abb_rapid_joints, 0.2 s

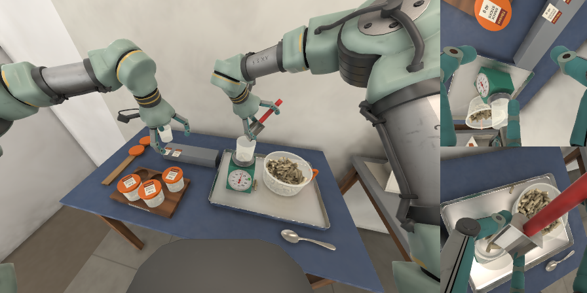R joints 126 4 -130 81 -112 101 1, 610 -140 1075, 35 -52 -78, -85 -53 -3, 89, tips 0 -11 147, 68 41 144, -54 42 145. L joints 112 40 -92 107 -117 106 79, 516 172 1069, 26 -6 -96, 69 71 14, 97, tips 0 56 147, 49 -28 147, -49 -28 147. Torso joints 324. Base. Head 0 40. Camera 112 1 1368, 76 0 -65, 0 -100 0
T_ROB_R: MoveAbsJ [126.4,4.0,-130.1,80.7,-111.8,100.5,0.6], vmax, fine, tool0;
T_ROB_R: g_MoveTo 89.2;
T_ROB_R: Set_thumb [0.0,-10.7,147.2];
T_ROB_R: Set_index [67.9,40.7,144.2];
T_ROB_R: Set_middle [-53.7,41.5,145.2];
T_ROB_L: MoveAbsJ [111.7,40.0,-92.1,107.0,-116.9,105.9,78.9], vmax, fine, tool0;
T_ROB_L: g_MoveTo 96.6;
T_ROB_L: Set_thumb [0.0,56.4,146.8];
T_ROB_L: Set_index [48.9,-28.0,146.8];
T_ROB_L: Set_middle [-48.6,-28.0,147.0];
Set_torso [323.8];
Set_base [0.0,0.0,0.0];
Set_head [0.0,40.1];

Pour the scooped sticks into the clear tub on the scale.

T_ROB_R: g_MoveTo 74.1;
T_ROB_R: Set_thumb [0.0,11.7,133.4];
T_ROB_R: Set_index [65.9,30.9,146.2];
T_ROB_R: Set_middle [-48.4,20.5,146.8];
T_ROB_L: g_MoveTo 97.4;
T_ROB_L: Set_thumb [0.0,57.1,146.7];
T_ROB_L: Set_index [49.5,-27.6,146.6];
T_ROB_L: Set_middle [-49.0,-28.1,147.0];
Set_base [0.0,0.1,0.0];
Set_head [0.1,40.1];
